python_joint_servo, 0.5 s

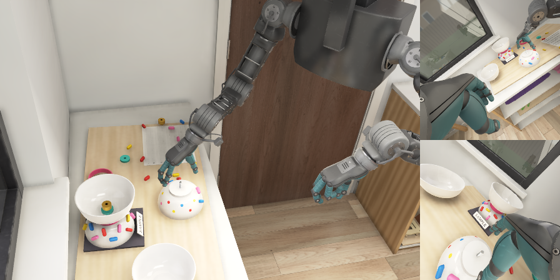R joints 17 13 -17 98 -5 -82 39, 587 -234 137, 0 0 -100, 93 -37 0, 96, tips 15 -12 123, 24 106 124, 6 106 125, -10 40 66. L joints 32 51 -22 115 66 -79 -2, 518 242 313, 0 0 -100, -77 64 0, 40, tips 15 -19 125, 23 -74 125, 6 -74 125, -10 -40 66. Torso joints 458. Base. Camera 1408 492 1183, -62 -46 -63, -62 78 4
right.servo_j([0.301, 0.234, -0.300, 1.714, -0.089, -1.427, 0.683])
right.gripper.move(0.096)
right.move_thumb(0.015, -0.012, 0.123)
right.move_index(0.024, 0.106, 0.124)
right.move_middle(0.006, 0.106, 0.125)
right.move_ring(-0.010, 0.040, 0.066)
left.servo_j([0.553, 0.896, -0.391, 2.011, 1.159, -1.377, -0.041])
left.gripper.move(0.040)
left.move_thumb(0.015, -0.019, 0.125)
left.move_index(0.023, -0.074, 0.125)
left.move_middle(0.006, -0.074, 0.125)
left.move_ring(-0.010, -0.040, 0.066)
torso.move(0.458)
base.move(0.000, 0.000, 0.000)

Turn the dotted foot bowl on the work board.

right.servo_j([0.278, 0.223, -0.317, 1.627, -0.108, -1.320, 0.701])
right.gripper.move(0.094)
right.move_thumb(0.015, -0.008, 0.124)
right.move_index(0.024, 0.102, 0.126)
right.move_middle(0.006, 0.101, 0.125)
right.move_ring(-0.010, 0.040, 0.065)
left.move_thumb(0.015, -0.019, 0.124)
left.move_middle(0.006, -0.075, 0.125)
